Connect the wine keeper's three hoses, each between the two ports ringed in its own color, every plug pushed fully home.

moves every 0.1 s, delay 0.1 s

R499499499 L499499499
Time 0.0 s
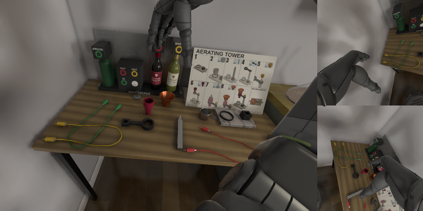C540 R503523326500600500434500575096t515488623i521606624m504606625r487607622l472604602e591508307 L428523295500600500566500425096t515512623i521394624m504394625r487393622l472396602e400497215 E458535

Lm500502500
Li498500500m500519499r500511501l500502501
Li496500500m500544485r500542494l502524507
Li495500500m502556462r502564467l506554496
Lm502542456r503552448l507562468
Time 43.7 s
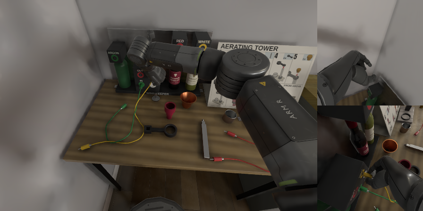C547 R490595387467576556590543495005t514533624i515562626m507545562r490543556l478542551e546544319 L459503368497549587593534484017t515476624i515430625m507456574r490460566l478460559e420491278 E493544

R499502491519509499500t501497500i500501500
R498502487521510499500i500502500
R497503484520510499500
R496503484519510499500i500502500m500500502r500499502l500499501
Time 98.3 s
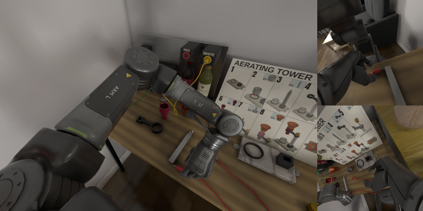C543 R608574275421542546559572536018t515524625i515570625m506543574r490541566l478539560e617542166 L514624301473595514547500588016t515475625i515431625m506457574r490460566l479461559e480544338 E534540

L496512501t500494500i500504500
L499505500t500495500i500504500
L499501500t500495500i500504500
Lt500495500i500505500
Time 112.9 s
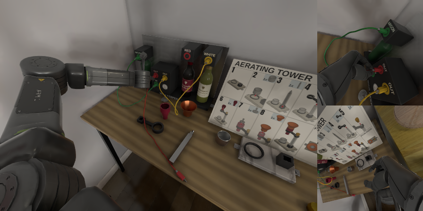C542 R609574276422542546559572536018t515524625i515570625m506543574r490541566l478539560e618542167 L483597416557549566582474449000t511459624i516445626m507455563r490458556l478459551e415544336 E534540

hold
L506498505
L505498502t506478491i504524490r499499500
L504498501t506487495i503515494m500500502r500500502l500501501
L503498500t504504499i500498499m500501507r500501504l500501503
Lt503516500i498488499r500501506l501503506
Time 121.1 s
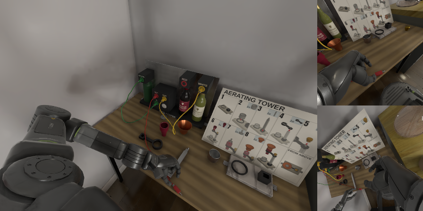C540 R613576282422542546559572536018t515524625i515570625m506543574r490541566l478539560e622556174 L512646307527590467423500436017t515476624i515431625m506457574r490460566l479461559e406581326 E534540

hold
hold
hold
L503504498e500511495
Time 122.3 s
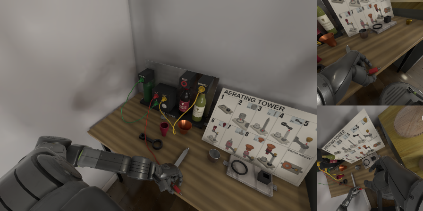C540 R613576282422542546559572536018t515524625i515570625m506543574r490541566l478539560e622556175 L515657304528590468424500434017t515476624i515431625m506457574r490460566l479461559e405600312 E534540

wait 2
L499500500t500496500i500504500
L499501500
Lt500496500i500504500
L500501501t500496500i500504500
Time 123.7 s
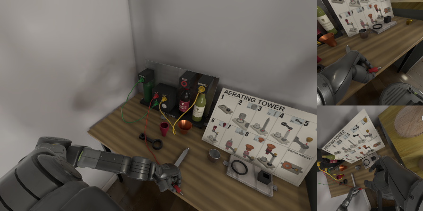C540 R613576282422542546559572536018t515524625i515570625m506543574r490541566l478539560e622556175 L515657304529590468425501434005t515468625i515440626m506456575r490460566l479461559e405600312 E534540

L500493503t502481493i503517493l501500497
L501484508t502485495i502513495m500500497r500500497
L501476513499498500500t501491498i501508498m500500497r500500497l501499498
L501468518497494500500t501493498i501506498m500500497l500500498
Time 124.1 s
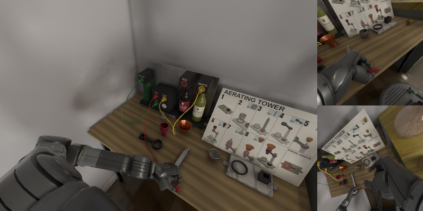C540 R613576282422542546559572536018t515524625i515570625m506543574r490541566l478539560e622556175 L515654305528591468425500434003t515467624i516441625m506456571r490460562l479461556e405598314 E534540

L500463522494488500500m500500497r500500497l500500498
L499461523492484499500m500500497r500500497l500500498
L499462523492482499500t501492498m500500497l500499498
L498464524491481499500
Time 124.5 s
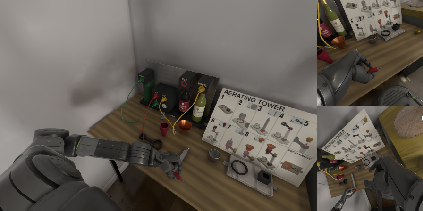C540 R613576282422542546559572536018t515524625i515570625m506543574r490541566l478539560e622556174 L515641313534588466436495423004t515468624i516441625m506456568r490460559l479460554e404592317 E534540

L497465524491481500500m500500497r500499498l500499498
L496466524491481500500
L496466524491481499500
L496467525491480499500m500499498r499498499
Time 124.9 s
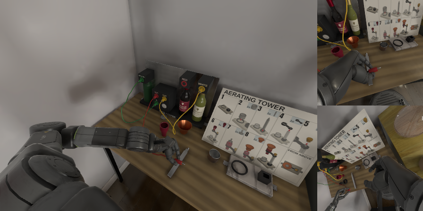C540 R613576282422542546559572536018t515524625i515570625m506543574r490541566l478539560e622556174 L514627322543584466458485411004t515467624i516441625m506456565r491459557l478459552e404588320 E534540

L495467525491480499500
L494467526491481500500
L494468527491481500500
L494470528492481500500
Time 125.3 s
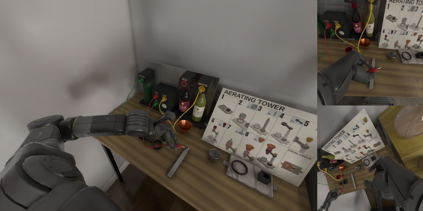C540 R613576282422542546559572536018t515524625i515570625m506543574r490541566l478539560e622556174 L513614332553579469482474405005t515467624i516440625m506455563r490457556l478459551e405584324 E534540

L495470528492481499500
L495471529491481499500
L496472530491481499500
L496474532491480500500
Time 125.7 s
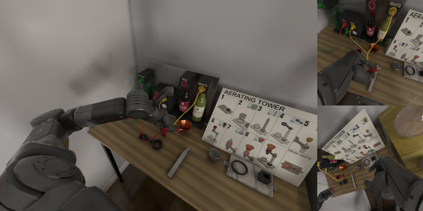C540 R613576282422542546559572536018t515524625i515570625m506543574r490541566l478539560e622556174 L511603343561575474506464407005t515467624i516440625m506455563r490457556l478459551e409582328 E534540

L498476533491480500500
L499478535491481500500
L501481537491481499500
L502485538492481499500
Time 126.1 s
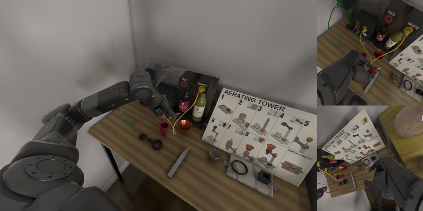C540 R613576282422542546559572536018t515524625i515570625m506543574r490541566l478539560e622556174 L511594356567572482528453417005t515467624i516440625m506455563r490457556l478459551e417581333 E534540

L504490538492480500500
L506492539491480500500
L509494538491480500500t502491498i501508498e533501512
L511495539492480499500t502492498i501507498e532495512
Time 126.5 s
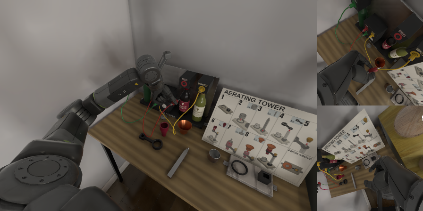C540 R613576282422542546559572536018t515524625i515570625m506543574r490541566l478539560e622556174 L513590371571570491548443433005t515467624i516440625m506455563r490457556l478459551e428581337 E534540

L513495539492480499500t502491498i501508498e531487513
L513495538493483499500t502490497i502510497l500499500
L515496538494486500500t502488496i502512496
L513498532496490500500t502487495i502514495
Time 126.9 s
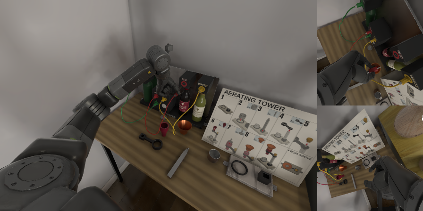C540 R613576282422542546559572536018t515524625i515570625m506543574r490541566l478539560e621556174 L519589387572569501561437453004t516467624i516440626m506455563r490457556l478458551e440576342 E534540

L511498524t502485495i502516494
L505499513t502484494i502517493
L501498505t502489497i502512496l500500499
Lt501494498i501507498
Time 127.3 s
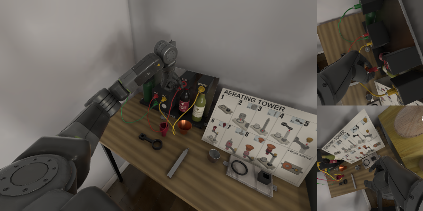C540 R613576282422542546559572536018t515524625i515570625m506543574r490541566l478539560e621556174 L522589395572569503564435459003t516466624i516441625m506455563r490457556l478458551e446574343 E534540

hold
Lt501493498l501500500
hold
L501500501499500500500
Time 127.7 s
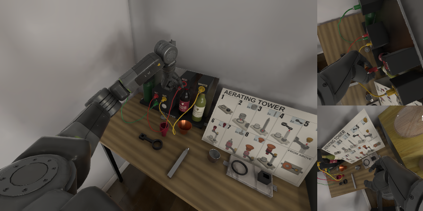C540 R613576282422542546559572536018t515524625i515570625m506543574r490541566l478539560e621556174 L523588395572569504564435458005t516467624i516440625m506455563r490457556l478458551e446574343 E534540

L502500504498500501500
L504500506497499502500
L504500507497499502500
L504500507
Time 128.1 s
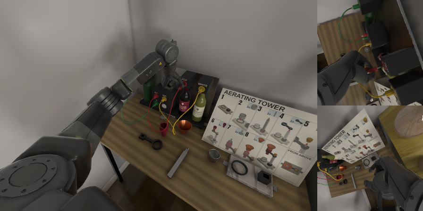C540 R613576282422542546559572536018t515524625i515570625m506543574r490541566l478539560e621556174 L524589397571570502565435461005t516467624i516440625m506455563r490457556l478458551e450572344 E534540

L503499507499500501500
L503499506
L502499505
L501499503
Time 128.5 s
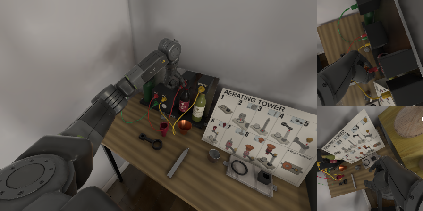C540 R613576282422542546559572536018t515524625i515570625m506543574r490541566l478539560e621556174 L525589400570571501566436462005t516467624i516440625m506455563r490457556l478458551e453571344 E534540

hold
Lt502491497i502509497
Lt502489497i502511497
Lt502487496i502513496
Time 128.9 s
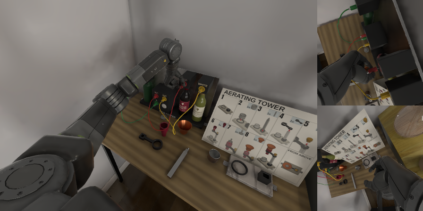C540 R613576282422542546559572536018t515524625i515570625m506543574r490541566l478539560e621556174 L526589400570571501566436462004t515467624i516440625m506455563r490457556l478458551e454570344 E534540

L500499501t502484495i502516494
L501498503t503482494i503520492
L503498505
L504498506t504482493
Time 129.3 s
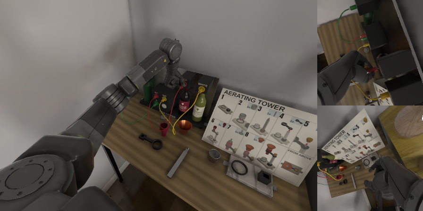C540 R613576282422542546559572536018t515524625i515570625m506543574r490541566l478539560e622556174 L526589401570572501566436462003t514466623i516440625m506455563r490457556l478458551e455570345 E534540

L505498506
L504498505
Lt504486495i503517494
L503499502t502495499i501507498
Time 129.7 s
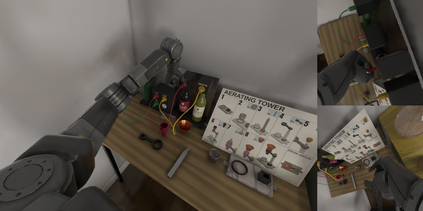C540 R613576282422542546559572536018t515524625i515570625m506543574r490541566l478539560e622556175 L527589403570572501567436462002t513465623i515439626m506455563r490457556l478458551e456569345 E534540

L502499500501500499500t501501500i500501500
L500499498506496496500t501502501i500499500
L499500495511491493500t501503500
L497501491515487491500t501503500i500499499
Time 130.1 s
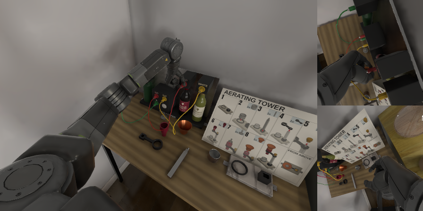C540 R613576282422542546559572536018t515524625i515570625m506543574r490541566l478539560e621556174 L527589402571570506566436461006t513466623i515437626m506455563r490457556l478458551e452572344 E534540

L494502488515487490500i500499499
L492503485515487490500
L492504484515487490500e476524489
L494503486515487491500t500501500i500499500m500500502r500501502l500501501e482522489
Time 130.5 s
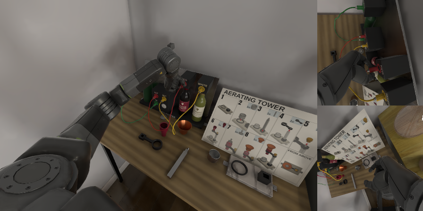C540 R613576282421542546559572536018t515524625i515570625m506543574r490541566l478539560e621556174 L525590399576557532565435460008t514469623i515436625m506455563r490457556l478458551e442581341 E534540

L496503489514487491500t501501501i500501500m500502512r500503510l501503509
L497502493512489492500t501498501i500504500
L498501496509492494500
L498500498t501496500i501505500
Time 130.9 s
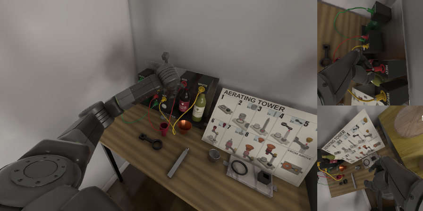C540 R613576282422542546559572536018t515524625i515570625m506543574r490541566l478539560e621556174 L524590396575541552564435459006t514469624i515437625m507457573r490460565l479461559e438587338 E534540

Lt501496500i501505500
hold
L499499500t500497500i500505500
Lt500497500i499500500
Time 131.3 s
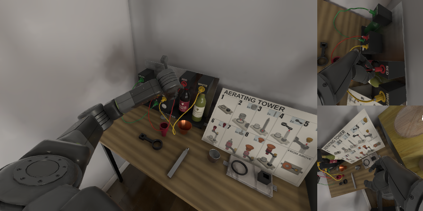C540 R613576282422542546559572536018t515524625i515570625m506543574r490541566l478539560e621556174 L524590396574538555564435458000t515464624i516442626m506457575r490460566l479461560e438587337 E534540

Lt500497501i500499500
Lt500496501
Lt500496500
Lt501494498i501508498m500500499r500500499l500500499
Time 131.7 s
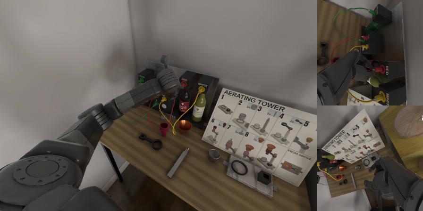C540 R613576282422542546559572536018t515524625i515570625m506543574r490541566l478539560e621556174 L524590396574538555564435458000t515461625i516441626m506457575r490460566l479461560e438587337 E534540

Lt501488495i502516495m500500497r500500497l500500497
Lt502485494i503518494l501500497
Li503517494m500500497r500500497
Lt502483493i503517493m500500497r500500497l501499497
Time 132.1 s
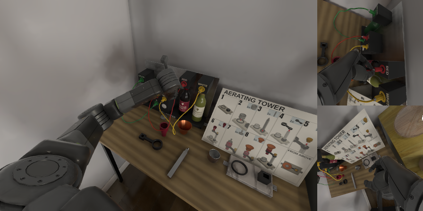C540 R613576282422542546559572536018t515524625i515570625m506543574r490541566l478539560e621556174 L524590396574538555564435458000t515460624i516444626m507457572r490460563l479461557e438587337 E534540

L499498501i503518493m500500497
L499497502t502482493m500500497r500500497
L500496503m500500497r500499497l500500498
L501496505t502480492i503520491m500500497l500500498
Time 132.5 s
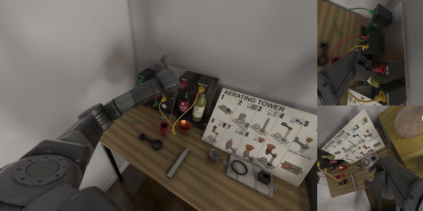C540 R613576282422542546559572536018t515524625i515570625m506543574r490541566l478539560e621556174 L524590396574538555564435458000t516461624i518444626m507457568r490460560l479460554e438587338 E534540

L504497507t502479491i502521490m500500497r500499497l500500498
L505499508i504521491m500500497l500499498
L507499510r500499498
L507500511m500499498
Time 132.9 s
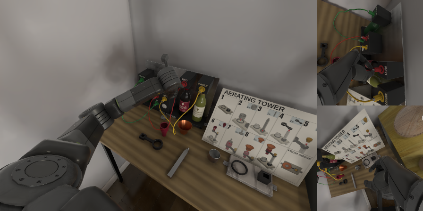C539 R613576282422542546559572536018t515524625i515570625m506543574r490541566l478539560e622556175 L524589397574539555564435459000t514460624i516444626m507456565r490459557l478459552e440586339 E534540

L508500511
L507500511r500498499l500499500
hold
L505499509501499499500
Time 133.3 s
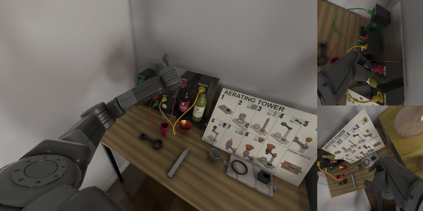C539 R613576282422542546559572536018t515524625i515570625m506543574r490541566l478539560e622556175 L526589399574539555564436459000t513460624i516443626m507455563r490458556l478458551e441586339 E534540

hold
hold
L504499506
L502499504t504481492
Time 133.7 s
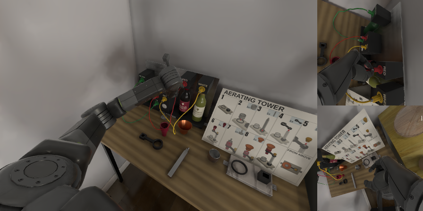C539 R613576282422542546559572536018t515524625i515570625m506543574r490541566l478539560e622556176 L526589399574539555565435459000t513460624i516443626m507455563r490457556l478458551e441586340 E534540

L501499502t504489495i503514494m500500502r500501502l501501501
L500499501t502504499i500499498m500503504r500501504l501501503
Lt502514501i499488500m500501506r500503507l501502507
L500498501t502516501i499487500r500502508
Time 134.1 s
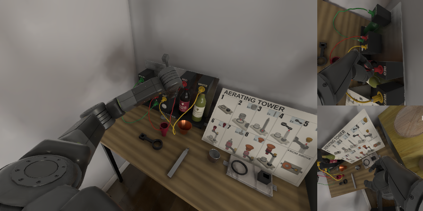C540 R613576282422542546559572536018t515524625i515570625m506543574r490541566l478539560e622556174 L525590398574538555564435459000t514462623i516442625m507457566r490458559l479459553e440586338 E534540

L498498499i499487500m500500504l500501504
L496498497t500506500i499495500m500500502r500500502l500501502
L494496496t500501500i500499500m500500502r500500501
L492493495m500500502l500500501
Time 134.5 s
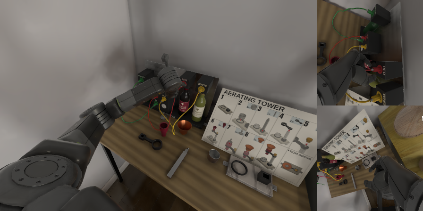C540 R613576282422542546559572536018t515524625i515570625m506543574r490541566l478539560e621556174 L524589397574538555564435459018t515476624i515429625m507457571r490460565l479461559e438586338 E534540

L489490493
L485487490i500501500m499500502
L479482486
L473476482m500499502
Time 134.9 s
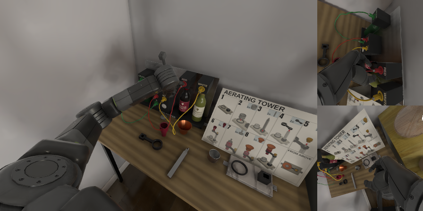C540 R613576282421542546559572536018t515524625i515570625m506543574r490541566l478539560e621556174 L520585395574538556564435459017t515476624i515430625m506457573r490460566l479461559e434584338 E534540

L469471478m500499501
L467469476
L470472477
L475477481
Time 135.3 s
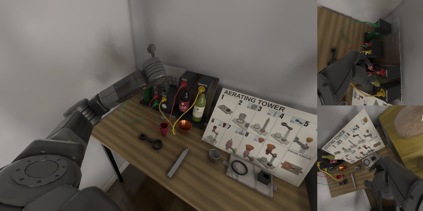C540 R613576282421542546559572536018t515524625i515570625m506543574r490541566l478539560e621556174 L509575387574538556564435459017t515476624i515430625m506456574r490460566l479461559e424579337 E534540

L482484487
L489489492
L495495496
hold
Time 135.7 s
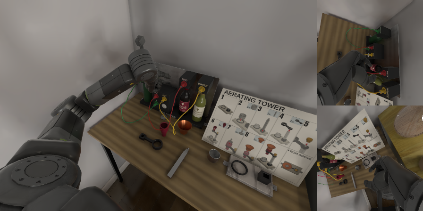C540 R613576282422542546559572536018t515524625i515570625m506543574r490541566l478539560e622556174 L503569382574538556564435459017t515476624i515430625m506456574r490460566l479461559e420577336 E534540

L499499500
hold
hold
hold
